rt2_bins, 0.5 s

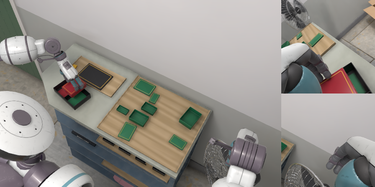R 565 -590 1317, 0 0 -100, 100 0 0, 76, tips 22 10 153, 30 107 155, 6 106 155. L 572 326 971, 4 -2 -100, 9 100 -1, 62, tips 21 -17 153, 30 -98 154, 6 -101 155. Base. Camera 6 -549 2267, 47 33 -81, 61 -79 3

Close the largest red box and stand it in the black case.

0 128 128 128 128 128 128 92 128 128 128 128 128 128 128 128 128 128 171 128 128 127 124 154 128 128 128 128 128 128 128 128 128 128 128 128
